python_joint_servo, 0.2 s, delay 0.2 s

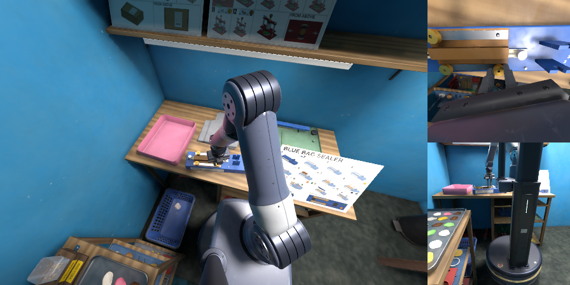R joints -38 48 105 0 26 -167, 357 235 873, 1 0 -100, 43 -90 0, 23. Torso joints 591. Base. Head 14 56. Camera 10 172 1605, 54 13 -83, 24 -97 0
arm.servo_j([-0.670, 0.844, 1.833, -0.006, 0.456, -2.913])
arm.gripper.move(0.023)
torso.move(0.591)
base.move(0.000, 0.000, 0.000)
head.move(0.245, 0.977)

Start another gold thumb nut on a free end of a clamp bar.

arm.servo_j([-0.667, 0.858, 1.831, 0.002, 0.443, -2.796])
arm.gripper.move(0.000)
